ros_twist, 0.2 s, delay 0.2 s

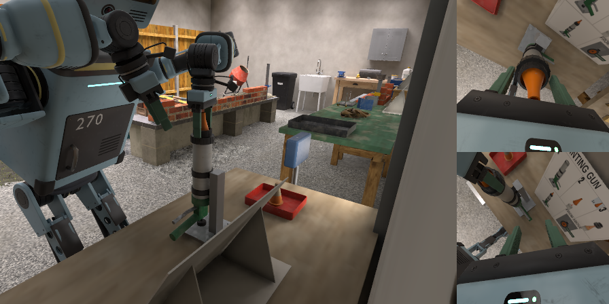R 416 -108 400, 24 35 -90, 82 -58 -1, 50. L 423 77 338, 0 -1 -100, 13 -99 1, 72. Base. Camera 815 -638 558, -37 87 -33, 91 41 4

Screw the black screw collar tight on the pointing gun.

right_twist: {linear: {x: 0.000, y: 0.000, z: 0.000}, angular: {x: 0.00, y: 0.00, z: 0.00}}
right_gripper: {position: 0.050}
left_twist: {linear: {x: 0.000, y: 0.000, z: 0.000}, angular: {x: 0.00, y: 0.01, z: 0.08}}
left_gripper: {position: 0.072}
cmd_vel: {linear: {x: 0.000, y: 0.000}, angular: {z: 0.00}}
